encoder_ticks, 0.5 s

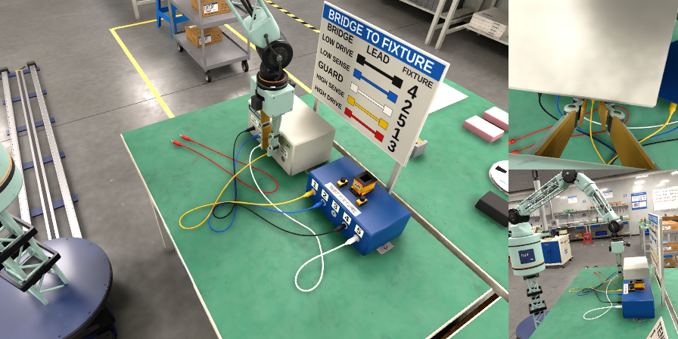R joints -41 66 83 0 31 -16, 700 591 78, 0 0 -100, 84 -54 0, 28. Torso joints 321. Base. Camera 1057 -214 841, -32 63 -71, 89 46 1
1577,2796,2993,2053,2403,1860,28,321,0,0,2048

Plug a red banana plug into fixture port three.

1544,2732,3133,2048,2327,1706,28,321,0,0,2048
